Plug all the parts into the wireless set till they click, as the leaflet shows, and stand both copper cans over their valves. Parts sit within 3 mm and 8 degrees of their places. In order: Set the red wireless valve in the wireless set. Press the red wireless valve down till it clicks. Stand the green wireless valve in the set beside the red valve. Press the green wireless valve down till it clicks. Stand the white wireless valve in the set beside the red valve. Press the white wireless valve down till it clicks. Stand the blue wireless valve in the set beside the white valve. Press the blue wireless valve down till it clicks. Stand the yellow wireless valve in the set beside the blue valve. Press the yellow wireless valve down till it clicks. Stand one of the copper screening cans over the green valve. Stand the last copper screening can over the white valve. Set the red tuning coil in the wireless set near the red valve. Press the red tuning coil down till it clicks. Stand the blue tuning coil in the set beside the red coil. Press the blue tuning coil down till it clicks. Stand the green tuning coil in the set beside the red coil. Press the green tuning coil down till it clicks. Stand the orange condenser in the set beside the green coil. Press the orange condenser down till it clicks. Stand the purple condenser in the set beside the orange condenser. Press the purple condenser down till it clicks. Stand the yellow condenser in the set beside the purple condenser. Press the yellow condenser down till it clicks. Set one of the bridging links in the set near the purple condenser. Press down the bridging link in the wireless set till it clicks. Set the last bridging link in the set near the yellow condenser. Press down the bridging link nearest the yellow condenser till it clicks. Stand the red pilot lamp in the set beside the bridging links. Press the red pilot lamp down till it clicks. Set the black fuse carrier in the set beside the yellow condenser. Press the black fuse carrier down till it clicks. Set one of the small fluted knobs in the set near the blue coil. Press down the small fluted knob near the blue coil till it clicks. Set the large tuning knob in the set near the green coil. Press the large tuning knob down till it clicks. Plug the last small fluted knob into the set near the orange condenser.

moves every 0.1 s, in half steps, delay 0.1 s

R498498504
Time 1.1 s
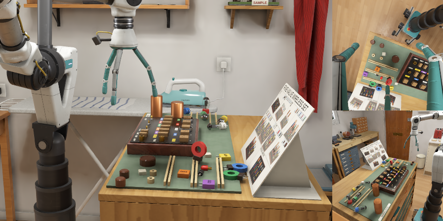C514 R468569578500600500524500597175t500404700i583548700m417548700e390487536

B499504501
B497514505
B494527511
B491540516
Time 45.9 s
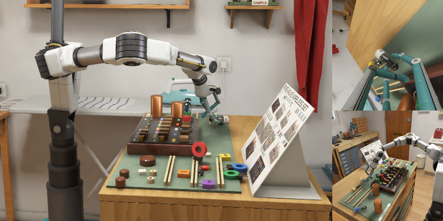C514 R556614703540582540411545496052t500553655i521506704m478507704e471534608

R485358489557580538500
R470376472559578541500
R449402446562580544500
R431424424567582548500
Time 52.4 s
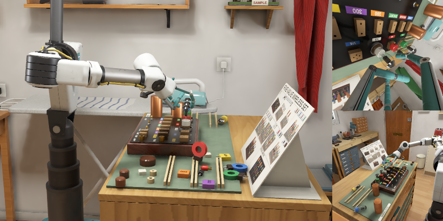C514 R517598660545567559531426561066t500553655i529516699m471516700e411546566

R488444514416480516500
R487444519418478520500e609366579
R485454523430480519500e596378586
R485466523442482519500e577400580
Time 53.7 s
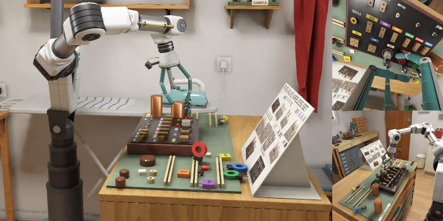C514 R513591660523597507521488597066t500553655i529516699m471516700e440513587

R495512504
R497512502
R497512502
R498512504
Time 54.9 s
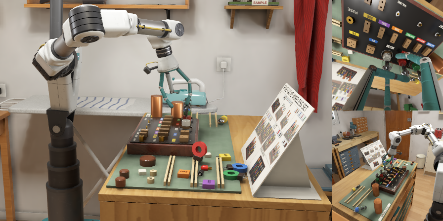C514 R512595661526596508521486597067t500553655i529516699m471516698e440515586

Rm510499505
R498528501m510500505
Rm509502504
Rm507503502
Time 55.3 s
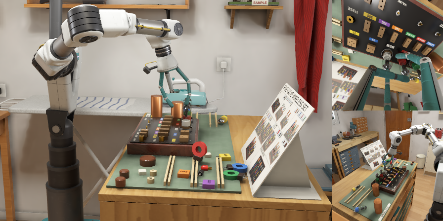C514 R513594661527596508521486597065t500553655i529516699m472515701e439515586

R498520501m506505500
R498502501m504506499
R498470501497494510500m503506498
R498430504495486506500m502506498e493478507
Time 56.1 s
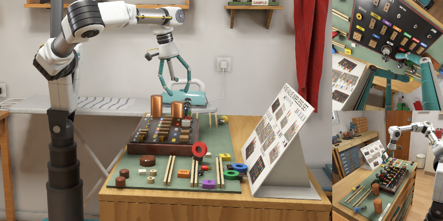C514 R512581662524597508509489599067t500553655i529516699m472519698e438511588

R501472615491448491500
R502482646489436488500e563470573
R502488664487426485500e570470587
R501492672484418482500
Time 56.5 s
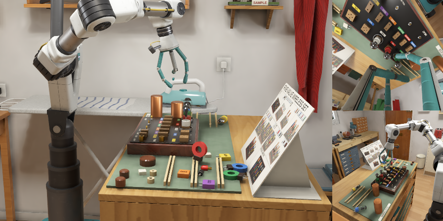C514 R513576680526596511479495598067t500553655i529516699m471517699e445506596

R500496675483412480500
R500498675482410478500
R500500675481408477500
R500502675480406475500e564498616
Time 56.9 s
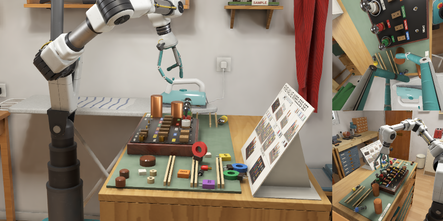C514 R514576708530594515436508576067t500553655i529516699m471517699e458502614

R500506675478406474500e558500621
R500510675477408472500
R500518675477410472500
R501526672477414472500
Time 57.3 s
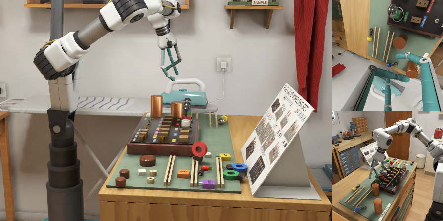C514 R515577737534592520409527533067t500553655i529516699m471517699e468501634

R500538660479420471500
R501554642480428472500
R498574610482436476500
R498596573484444477500e525544558
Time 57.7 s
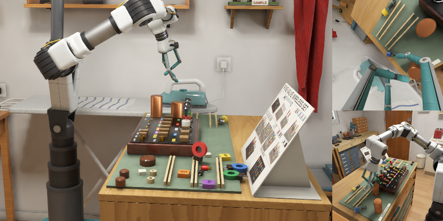C514 R516583762538589524410542487067t500553655i529516699m471517699e475505656

R498616538485448479500e525548534
R500628517486452481500e524550522
R501624509488460484500e523552515
R506602508492474489500
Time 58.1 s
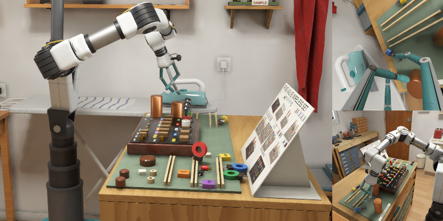C514 R517602769541587528423549459067t500553655i529516699m471517699e479512664

R505570506495486494500
R502538506
hold
hold
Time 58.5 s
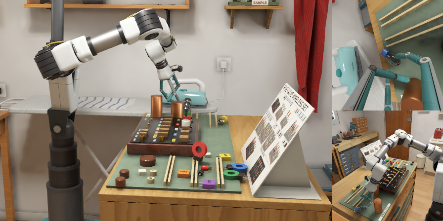C514 R518613770541586529429550451067t500553655i529516699m471517699e481518667

hold
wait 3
R500506503
R504512505
R506526508
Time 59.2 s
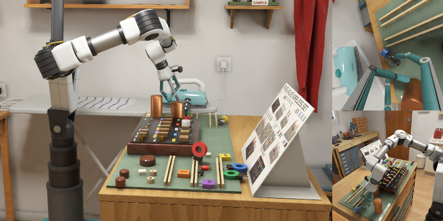C514 R518614770541586529429550451067t500553655i529516699m471517699e481519667

R510534510
R511542512
R510542510
R506538508500498500500
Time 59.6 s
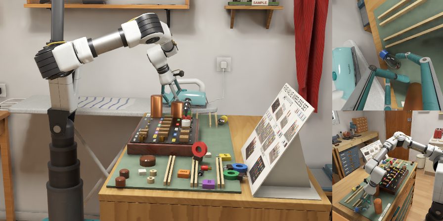C514 R520620771541586529429550451067t500553655i529516699m471517699e482522669

R505528506
R504516505
hold
hold
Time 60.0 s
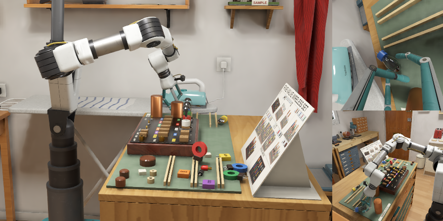C514 R521624772541586529429550450067t500553655i529516699m471517699e483525670

hold
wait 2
Ri489494500m511493500
Ri484491501m515491502
Ri484491501m515491502
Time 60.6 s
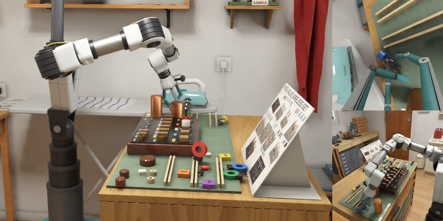C514 R521625772541586529429550450059t500553655i524513700m476514699e484526670

Ri483491500m516492501
Ri479493498m521492498
Ri477495496m523494496
Ri478498496
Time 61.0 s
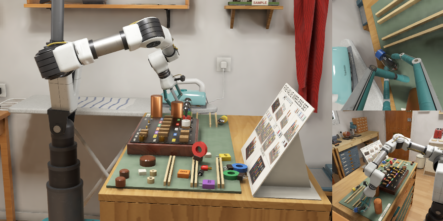C514 R521624772541586529429550450053t500553655i521506704m478507704e484526670

Rm522497495
hold
hold
R498482501500502500500
R498460501503504500500
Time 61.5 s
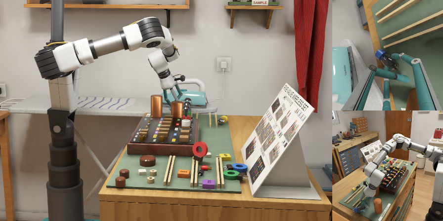C514 R521624772541586529429550450053t500553655i521507705m478507705e484526670

R498426501510512503500
R498396501516520508500
R498368501524528512500e486454456
R499352498529536516500e481448447
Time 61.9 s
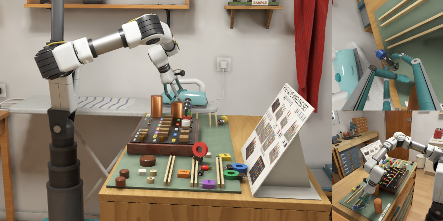C514 R521615772541586531426551456053t500553655i521507705m478508705e482522667

R497354490530538518500e481452442
R495364476531538519500e481460432
R496386446532540521500e481470405
R495404415536542523500e479484375
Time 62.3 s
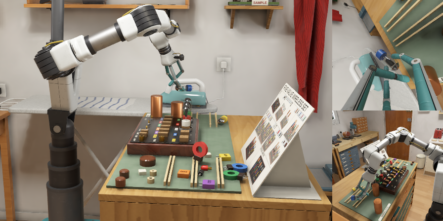C514 R521592771540584536415549481053t500553655i521507705m478508705e479513658

R495424380540546528500e472498345
R494440359542550531500e463514325
R494456344543552536500e451530316
R495468339545552539500e440548314
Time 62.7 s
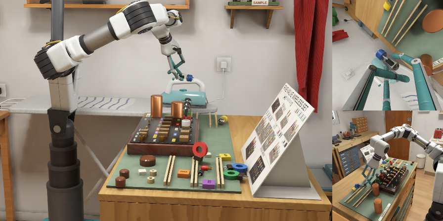C514 R520578755538581544408537513053t500553655i521507705m478508705e475511636

R493478337545554542500
R493486337546554543500
R495490339546552546500
R496494338545552549500
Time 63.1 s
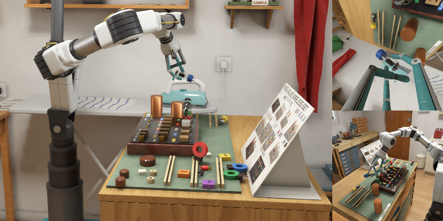C514 R520574728536576554412508546053t500553655i521507705m478508705e464519606

R498498336543550550500e387582367
R497500335542548551500
R498500336542546551500
R498502336540544552500
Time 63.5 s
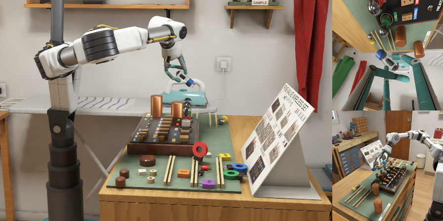C514 R519573702532571563431472567053t500553655i521507705m478508705e446532584

R498506336539544554500
R496508338536540553500
R496510338535538551500
R497512339532534548500
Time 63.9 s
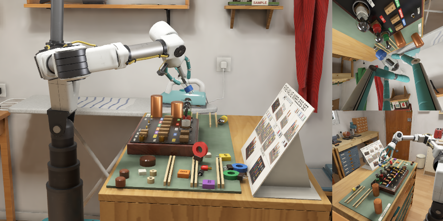C514 R519574675529565571462440570053t500553655i521507705m478508705e428543571

R498518351530530545500
R497526366524526540500e443520482
R496542399520522535500
R498558432515518528500
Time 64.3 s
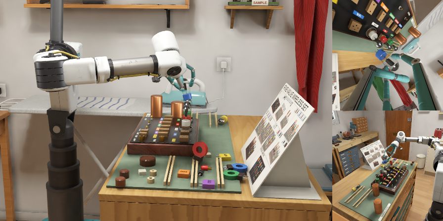C514 R518576651526559577492422562053t500553655i521507705m478508705e416549567

R499582464514516527500
R501596484513514525500
R501592494510510517500
R500576500505506511500
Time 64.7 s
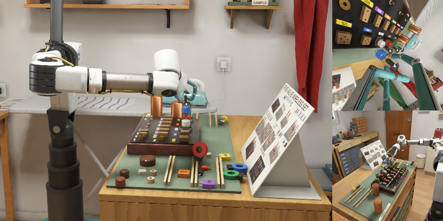C514 R518588642524555580511417555053t500553655i521507705m478508705e413553566

R497546502
hold
hold
hold
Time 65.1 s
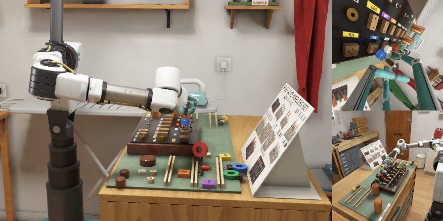C514 R518598641523555581516416552053t500553655i521507705m478508705e413555566

hold
hold
R498500501499496498500
R498502501498494497500
R498504501496494498500
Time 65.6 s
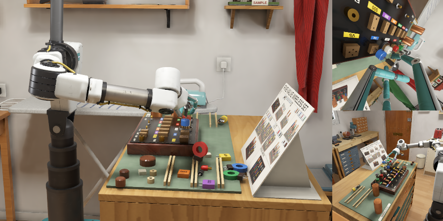C514 R518598641523555580515416553053t500553655i521507705m478508705e413555566

R498504501
R498504501
R498506501
R498506501
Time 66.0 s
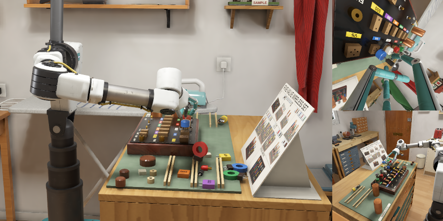C514 R518599641522556580514417554053t500553655i521507705m478508705e414555566

R498506504
R498506504
R498506504
R498506501
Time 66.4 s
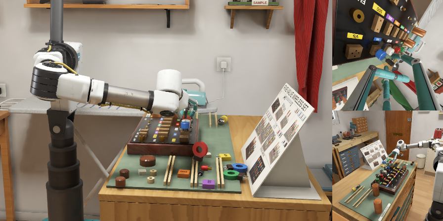C514 R518601641521556580514417554053t500553655i521507705m478508705e414555566

R498506501
R498504501
R498504504
R498504504
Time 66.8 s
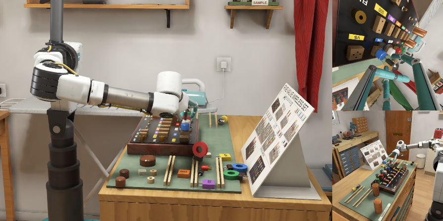C514 R518602641521556580514417554053t500553655i521507705m478507705e414556566

R498506504
R497506502
R497506502
R498506501
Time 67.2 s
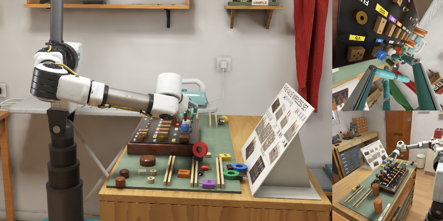C514 R518603641522556580513417554053t500553655i521508705m478508705e414556566

R500508503500500500500
hold
R498496504
hold
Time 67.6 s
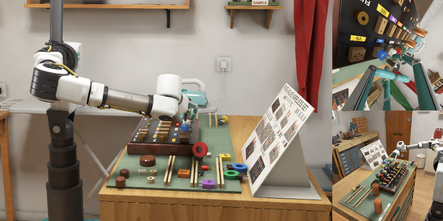C514 R518604641522555580513417554054t500553655i521510705m479510705e414556566

hold
hold
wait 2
Ri509505500m490506500
Ri515509500m485509500
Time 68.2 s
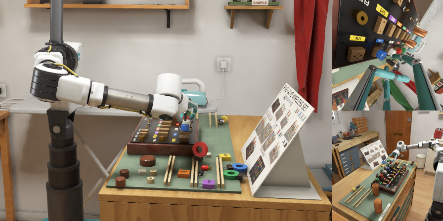C514 R518604641522556580513417554053t500553655i521509705m478509705e414556566

Ri520511499m480511499
Ri509506499m492505499
Ri497500497m504500497
Ri491497497m509497497
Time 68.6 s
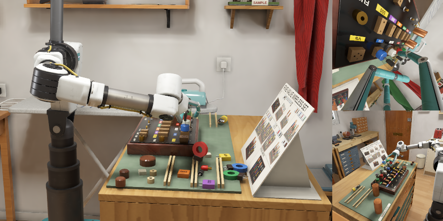C514 R518604641522556580514417554080t500553655i539519704m461519704e414556566

Ri493498497m507498497
Ri497499498
Ri499500498m501500498
hold
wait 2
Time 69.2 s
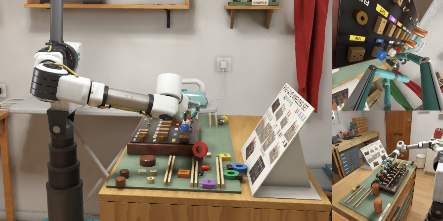C514 R518604641522556580513417554067t500553655i529516700m471516699e414556566

R496484498494500499500
R496470495486498498500
R494456495468496493500
R492448499451494491500
R486444505433492489500
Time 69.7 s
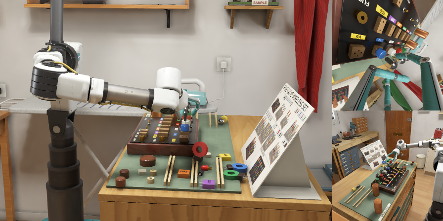C514 R518601640522561577512420559067t500553655i529516700m471516699e414555566

R483442510423488489500
R481442514417486491500
R480446517419486494500
R480456520428488495500e559426531
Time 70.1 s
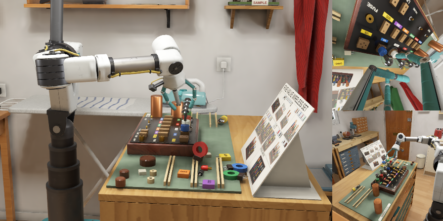C514 R515594639522584550503448586067t500553655i529516700m471516699e419546568

R480470520442490498500
R486490515457492499500
R490508510471494501500
R495514504
